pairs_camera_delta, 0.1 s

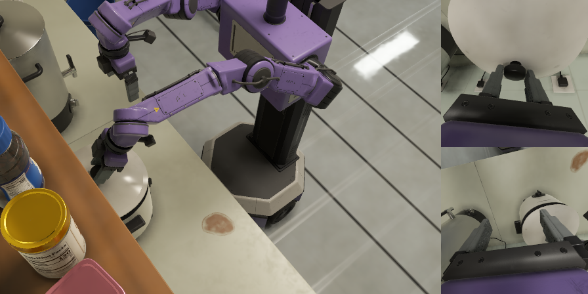R -254 -165 1203, -5 53 85, 61 68 -39, 94. L -311 60 1185, -52 55 65, 24 83 -50, 43. Camera 1322, 5 -53 -85

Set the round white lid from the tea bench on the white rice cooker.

R: position x=+1 y=-1 z=+0 | L: position x=-2 y=+6 z=+11 rotation rx=+0.0 ry=-0.1 rz=+0.1 grip=-10
